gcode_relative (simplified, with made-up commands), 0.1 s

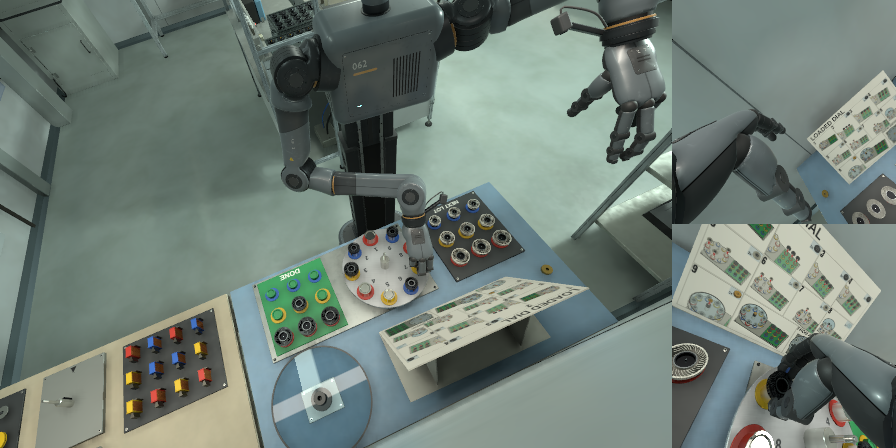R 451 -9 51, 0 0 -100, 99 -16 0, 39, tips 17 19 123, 26 74 125, 6 74 124, -13 40 63. L 501 252 491, 0 0 -100, -100 0 0, 96, tips 17 13 122, 29 -106 123, 6 -107 125, -13 -40 67. Base. Camera 829 -240 932, -55 2 -83, 24 96 -14

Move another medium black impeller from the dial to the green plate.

T1 G91 G1 X0.0 Y-7.0 Z13.7 A0.0 B0.0 C-0.5 S24.0
